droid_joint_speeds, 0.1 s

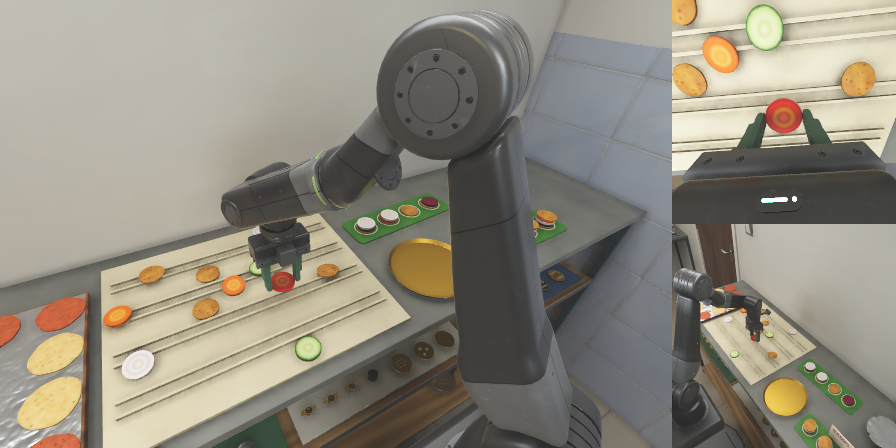R joints -26 35 87 0 59 26, 524 156 78, -1 0 -100, 0 -100 0, 53. Torso joints 411. Base. Camera 44 319 601, 69 -41 -60, -49 -87 3

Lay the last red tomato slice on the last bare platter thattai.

[0.47, 0.02, -0.04, 0.00, 0.02, -0.47, 0.52, 0.000, 0.000, 0.000, 0.00]
